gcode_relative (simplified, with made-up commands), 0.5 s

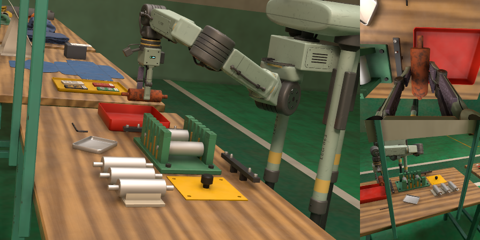R 578 -222 127, 0 1 -100, -6 -100 -1, 39. Base. Camera 1220 1562 474, -39 -90 -22, -92 37 13

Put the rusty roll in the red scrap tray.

G91 G1 X2.9 Y-84.6 Z-41.4 A0.0 B0.0 C0.0 S0.3
